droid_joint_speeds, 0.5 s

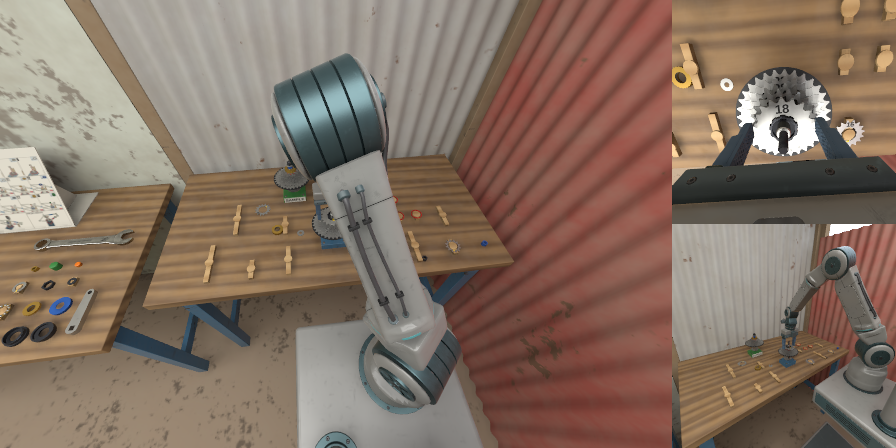R joints -42 28 -37 117 25 42 -11, 490 92 140, 1 0 -100, 1 -100 0, 75. Torso joints 566. Base. Head -7 52. Camera -3 141 730, 61 -7 -79, -12 -99 0

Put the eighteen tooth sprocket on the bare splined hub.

[0.02, 0.03, 0.03, 0.02, 0.03, -0.05, -0.03, 0.43, 0.000, 0.000, 0.000, 0.000, 0.00, 0.00]
